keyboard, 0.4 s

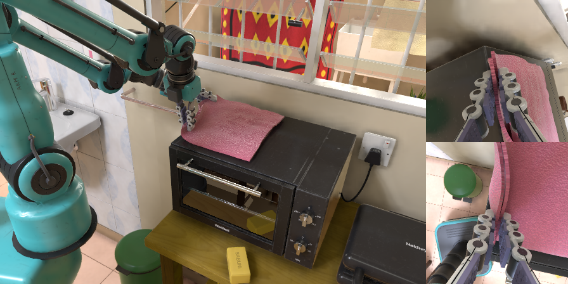R -64 484 858, 5 96 27, 87 9 -49, 6. L -2 501 1050, 90 43 7, 43 -87 -24, 6. Camera 784, 1 54 84, 100 -1 0

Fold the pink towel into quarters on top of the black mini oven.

R> d8 r19 s5 i1 q1 j1 x6 L> d14 r27 s11 i1 j2 x6
